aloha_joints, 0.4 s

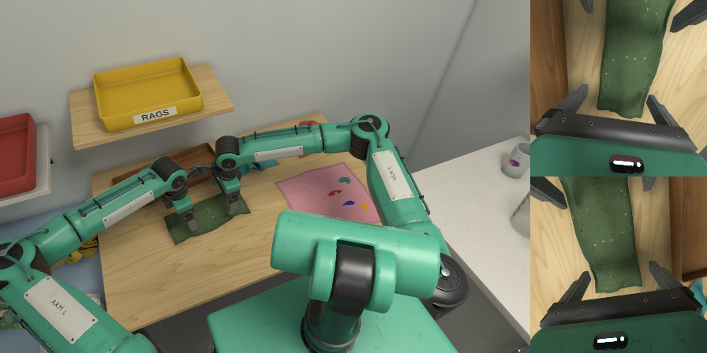R joints 95 19 -100 91 90 -73 -24, 620 4 57, 12 12 -99, 99 10 13, 110. L joints 93 36 -97 102 87 -77 -19, 607 127 56, 12 -9 -99, -99 -10 -12, 110. Torso joints 624. Base. Camera -68 157 921, 61 -27 -74, -39 -92 1
[1.627, 0.635, -1.694, 1.777, 1.514, -1.338, -0.323, 1.00, 1.662, 0.333, -1.740, 1.591, 1.571, -1.280, -0.414, 1.00, 0.624, 0.000, 0.000, 0.000]

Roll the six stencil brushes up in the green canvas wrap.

[1.585, 0.611, -1.695, 1.691, 1.610, -1.356, -0.395, 1.00, 1.635, 0.298, -1.763, 1.492, 1.684, -1.307, -0.497, 1.00, 0.630, 0.000, 0.000, 0.000]
